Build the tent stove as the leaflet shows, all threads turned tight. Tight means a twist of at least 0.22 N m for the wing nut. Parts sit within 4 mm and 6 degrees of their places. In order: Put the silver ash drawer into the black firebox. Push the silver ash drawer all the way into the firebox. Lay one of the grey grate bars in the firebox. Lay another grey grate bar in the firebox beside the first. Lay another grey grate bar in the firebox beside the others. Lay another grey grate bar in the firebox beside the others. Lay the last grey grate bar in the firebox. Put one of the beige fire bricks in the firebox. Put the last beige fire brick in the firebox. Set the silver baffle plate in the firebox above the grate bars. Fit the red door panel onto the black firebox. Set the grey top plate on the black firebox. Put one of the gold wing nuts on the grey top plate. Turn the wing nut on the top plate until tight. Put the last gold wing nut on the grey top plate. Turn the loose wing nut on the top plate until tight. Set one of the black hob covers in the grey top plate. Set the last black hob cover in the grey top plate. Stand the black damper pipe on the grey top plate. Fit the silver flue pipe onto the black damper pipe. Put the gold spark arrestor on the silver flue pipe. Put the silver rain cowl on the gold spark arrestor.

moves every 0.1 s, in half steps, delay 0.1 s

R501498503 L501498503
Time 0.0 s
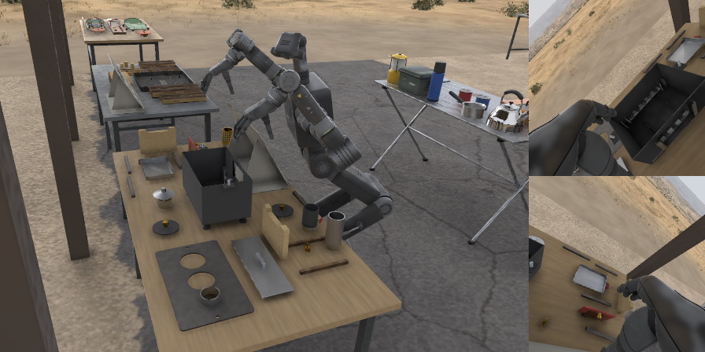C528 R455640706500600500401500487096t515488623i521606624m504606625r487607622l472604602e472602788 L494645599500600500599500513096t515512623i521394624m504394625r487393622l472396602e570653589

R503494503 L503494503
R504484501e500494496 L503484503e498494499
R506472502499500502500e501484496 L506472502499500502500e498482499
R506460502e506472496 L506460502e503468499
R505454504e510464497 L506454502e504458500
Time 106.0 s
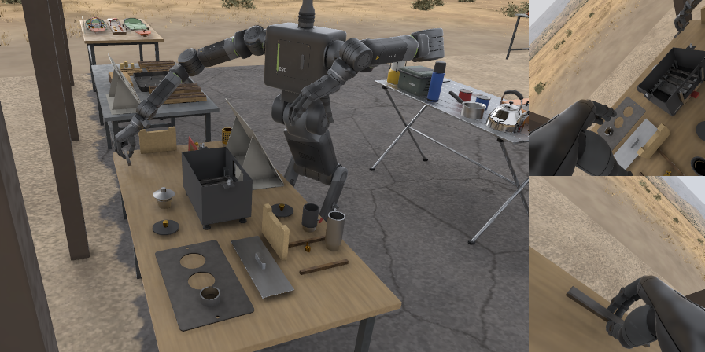C528 R354713695500600500407500463008t515535624i524558625m507558625r490543556l478542551e420621753 L536615560500600500599500512096t515512623i521394624m504394625r487393622l472396602e626565601

R549432423500498500500
R554432422500496500500
R558432422500494500500
R562432423500492500500e490484487
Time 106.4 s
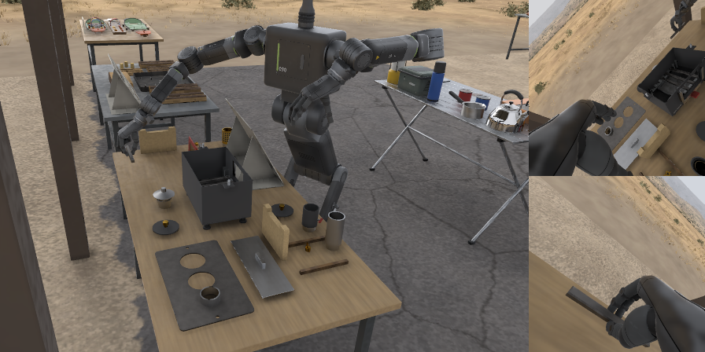C528 R362703683500600500408500462008t515535624i524558625m507558625r490543556l478542551e420618754 L536615560500600500599500512096t515512623i521394624m504394625r487393622l472396602e626565601

R566436425500488500500e489484483
R568440425500486500500
R569442426499482497500
R574444426499480497500
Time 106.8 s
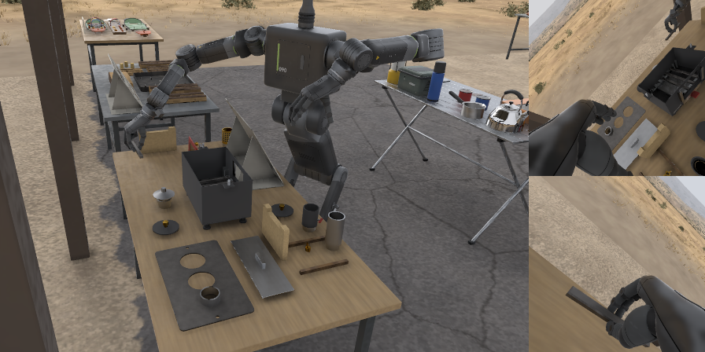C528 R375691668499600500410499455008t515535624i524558625m507558625r490543556l478542551e418616751 L536615560500600500599500512096t515512623i521394624m504394625r487393622l472396602e626565601

R577446429500478500500
R581450430500476500500
R582454431500472500500
R584458432500468500500e494496461
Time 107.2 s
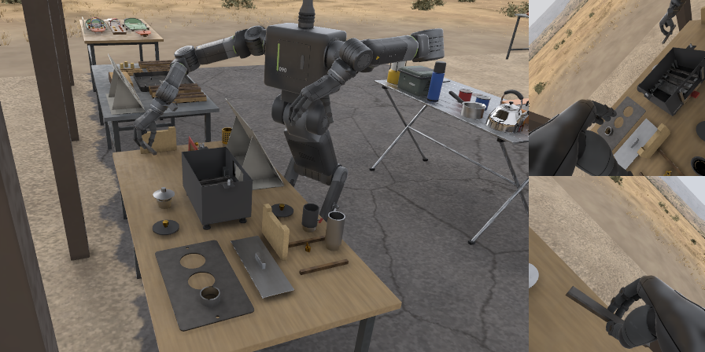C528 R390681654500600500418500443008t515535624i524558625m507558625r490543556l478542551e417616746 L536615560500600500599500512096t515512623i521394624m504394625r487393622l472396602e626565601

R588462433500466500500
R592464435498466499500
R592472439500464500500
R592474439500462500500
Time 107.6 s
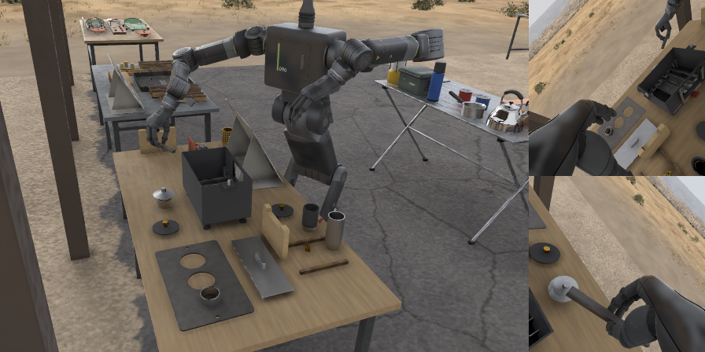C528 R407674641500600500432500426008t515535624i524558625m507558625r490543556l478542551e416616738 L536615560500600500599500512096t515512623i521394624m504394625r487393622l472396602e626565601

R597478439501460498500e502504445
R597482439499462497500e503502441
R599486440498462499500e507504438
R599490440498460499500e511508433
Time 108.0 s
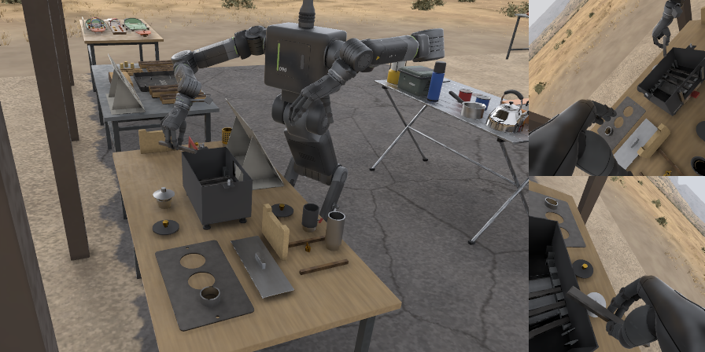C528 R425670629500600500453500412008t515535624i524558625m507558625r490543556l478542551e417617727 L536615560500600500599500512096t515512623i521394624m504394625r487393622l472396602e626565601

R599492440500460500500e514510430
R599496440500462500500m499487493e517508427
R599500440498464499500
R594502440498466499500
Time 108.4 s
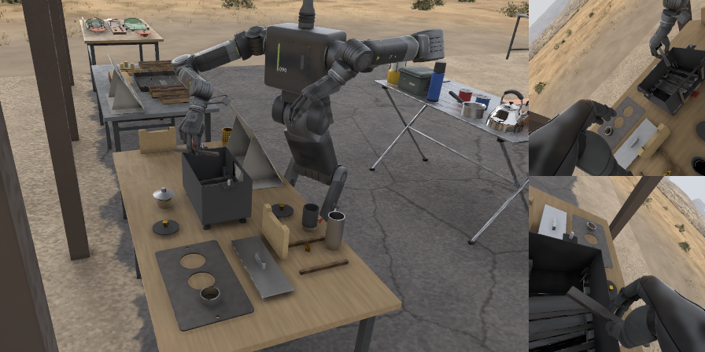C528 R444669616500600500478500402008t515535624i524558625m507558625r490543556l478542551e420619714 L536615559500600500599500512096t515512623i521394624m504394625r487393622l472396602e626565601

R586504443498468499500
R575504450500474500500
R548502471500484500500
hold
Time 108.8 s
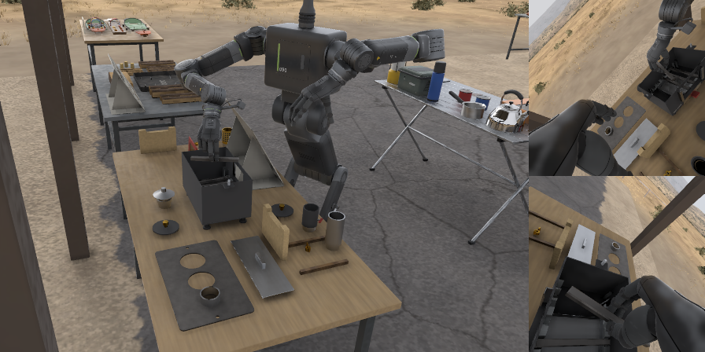C528 R461670605500600500499500400008t515535624i524558625m507558625r490543556l478542551e425621700 L537615559500600500599500512096t515512623i521394624m504394625r487393622l472396602e626565601

R499496502
hold
R499496504
hold
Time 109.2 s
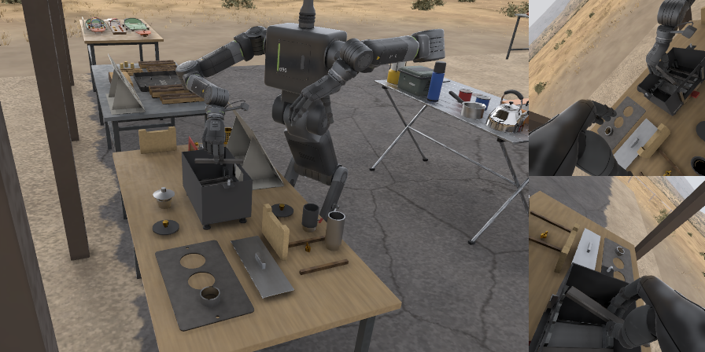C528 R464670603500600500502500400008t515535624i524558625m508558625r490543556l478542551e427621698 L536615560500600500599500512096t515512623i521394624m504394625r487393622l472396602e626565601

R501498503
R497510501
R495526502498498499500
R495544502498496499500
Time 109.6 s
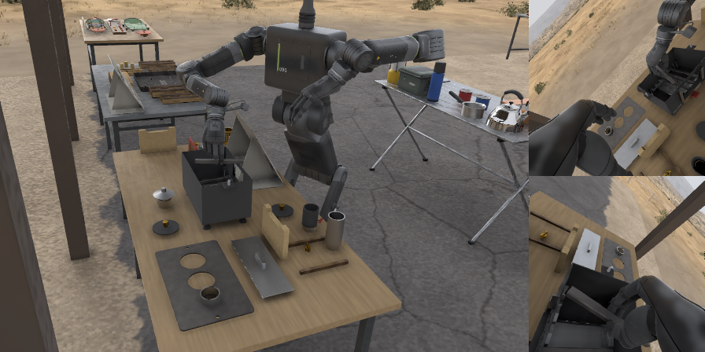C528 R464671603500600500502500400008t515535624i524558625m508558625r490543556l478542551e427622698 L537615559500600500599500512096t515512623i521394624m504394625r487393622l472396602e626565601

R495554502498492499500e507516503
R499558502500480500500
R499560502500468500500
R502560501500460500500t504526490i497488495m498487493
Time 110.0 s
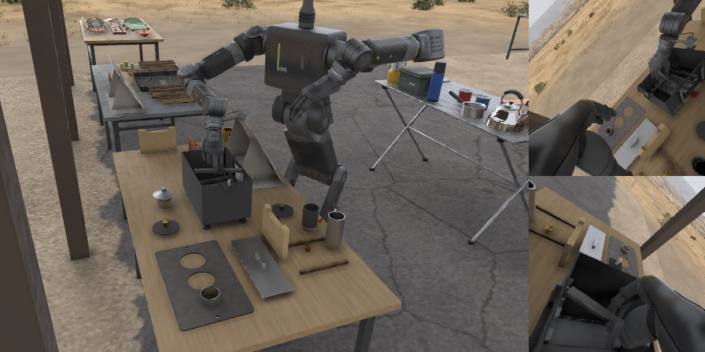C528 R463681603500600500508500400008t515535624i524558625m507558625r490543556l478542551e428625699 L536615559500600500599500512096t515512623i521394624m504394625r487393622l472396602e626565601

R500560500498460499500
R499558502498470499500
R499560504499482502500
R500550504499490502500
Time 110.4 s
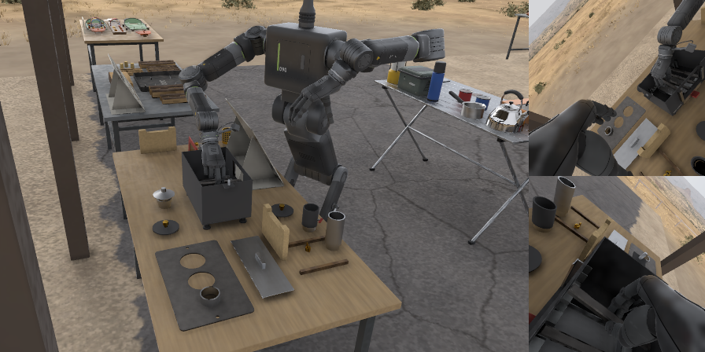C528 R463694603501600500532500405008t516535625i523558625m507557625r490543556l478542551e430627698 L537615559500600500599500512096t515512623i521394624m504394625r487393622l472396602e626565601

R502536501
R501526503
R499522502
hold
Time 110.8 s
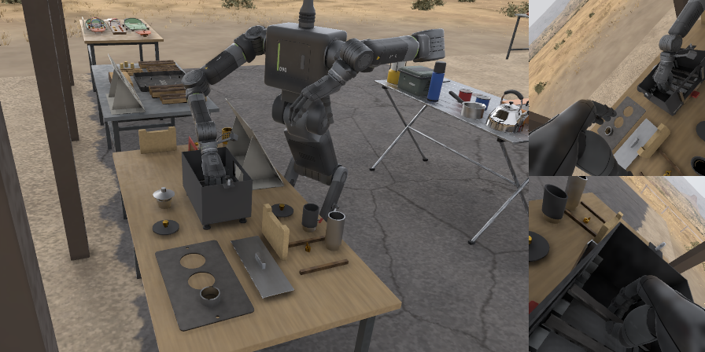C528 R463703603500600500537500407008t516535625i523558625m507557625r490543556l478542551e433631697 L537615559500600500599500512096t515512623i521394624m504394625r487393622l472396602e626565601

R499506504
hold
hold
hold
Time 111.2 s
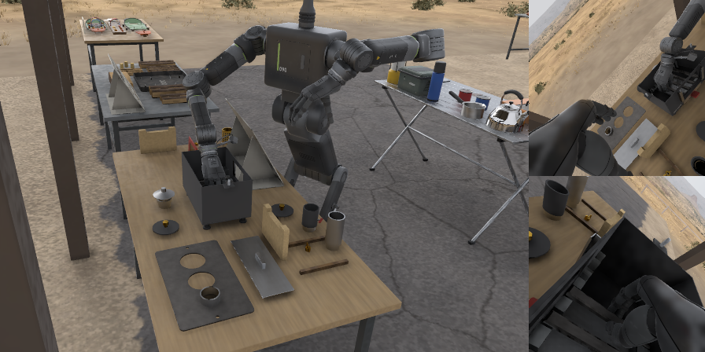C528 R463705603500600500537500407008t516534625i523558625m507557625r490543556l478542551e434632697 L536615559500600500599500512096t515512623i521394624m504394625r487393622l472396602e626565601

hold
hold
R499494502
hold
hold
Rt502526489
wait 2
Rt501514496i499494498m499494497
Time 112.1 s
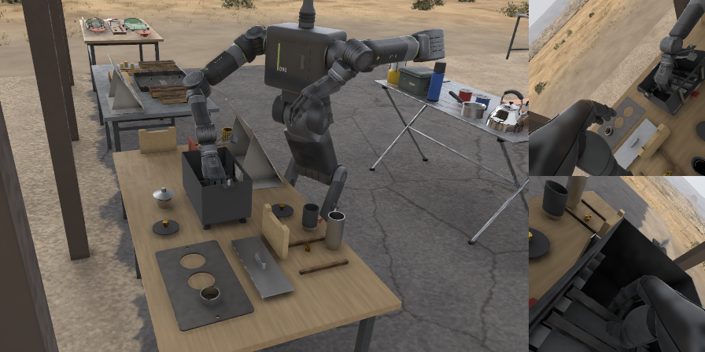C528 R463705603500600500537500407008t515534625i523558625m507558625r490543556l478542551e434632697 L537615559500600500599500512096t515512623i521394624m504394625r487393622l472396602e626565601

R501498503t501500500i500499500m500499500
Rt500499500i500501500m500501500
Rt500499500i500502500m500501500
Rt500499500i500502500m500502500
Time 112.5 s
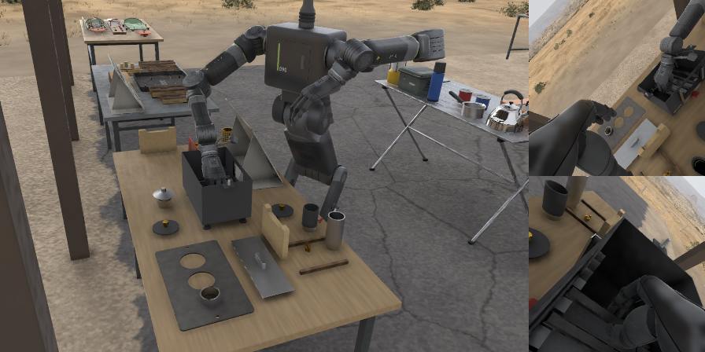C528 R463705603500600500536500407012t515532625i523559626m507559625r490543556l478542551e434632697 L537615559500600500599500512096t515512623i521394624m504394625r487393622l472396602e626565601

Rt500498500i500503500m500503500
R499498504t500495499i500505500m500505500r500499504l500499503
Rt500497499
Rm500503500r500498507l501498506
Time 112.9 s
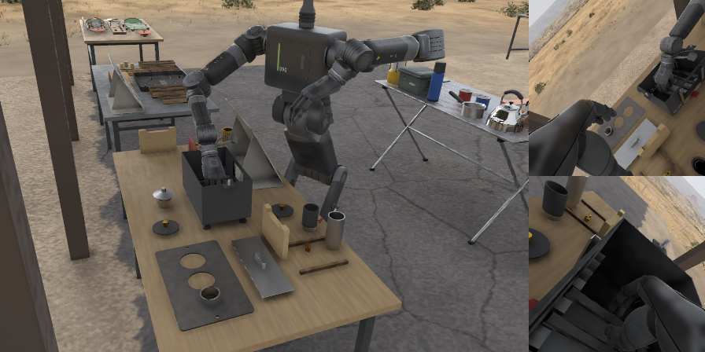C528 R463705603500600500536500407020t515528625i523563625m507563625r490542558l478541552e434632697 L537615559500600500599500512096t515512623i521394624m504394625r487393622l472396602e626565601

Rl500499503
R499492502r500501503l500500503
R499482504r500500502l500500502
R499464504r500500502e484480502
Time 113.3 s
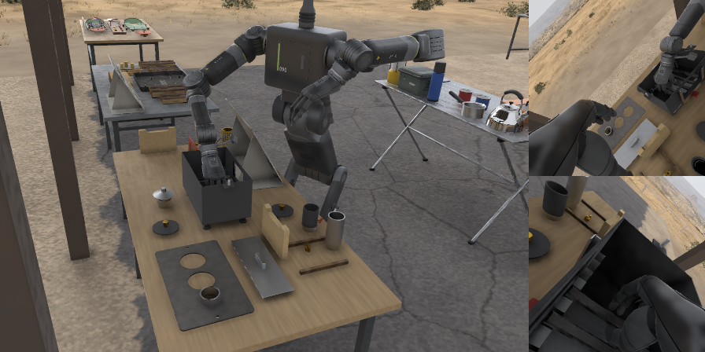C528 R463704603500600500537500407022t515528624i523565626m507565625r490541564l478540557e434632697 L537615559500600500599500512096t515512623i521394624m504394625r487393622l472396602e626565601

R500448506r500499502
R499430508l500500501
R496416509
R496406511
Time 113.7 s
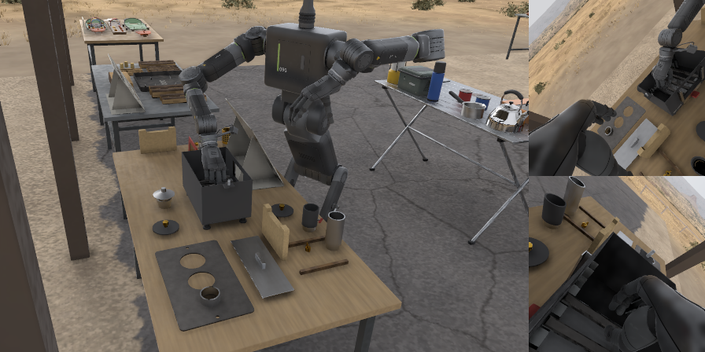C528 R463694604500600499537499407022t515528624i523565626m507565625r490541566l478540559e430628698 L537615559500600500599500512096t515512623i521394624m504394625r487393622l472396602e626565601

R496404511l501499501
R496408511
R496420509e481458505
R497442507
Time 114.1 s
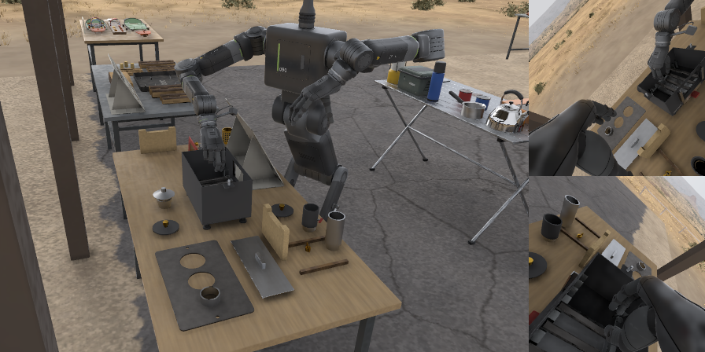C528 R462676606500600499536499407022t515528624i523565626m507565625r490540566l479539560e425620700 L536615559500600500599500512096t515512623i521394624m504394625r487393622l472396602e626565601

R500472506
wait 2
R499498502
R499498508t500497500i500503500m500503500
R501494541500494500500
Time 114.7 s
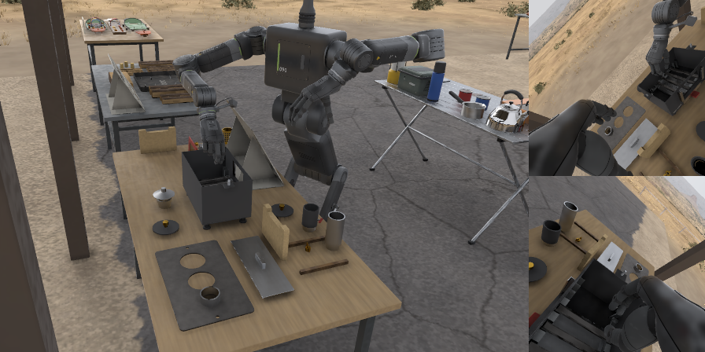C528 R462671606500600500536500407022t515528624i523565626m507565625r490540566l479539560e423616701 L537615559500600500599500512096t515512623i521394624m504394625r487393622l472396602e626565601

R500490582500488500500t500498500
R499490613500478500500
R493494622501474498500
R490500625501468498500
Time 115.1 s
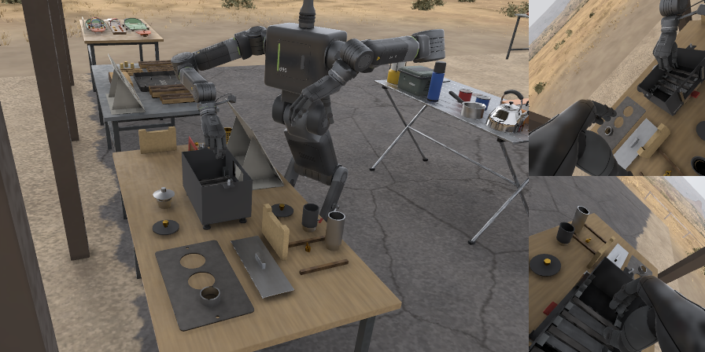C528 R462670619500600499543500410028t515525624i523568626m507568625r490540566l479539560e419615712 L537615559500600500599500512096t515512623i521394624m504394625r487393622l472396602e626565601

R486504623501466498500
R485508623500462500500
R480510623500462500500
R477512624500460500500e500474599
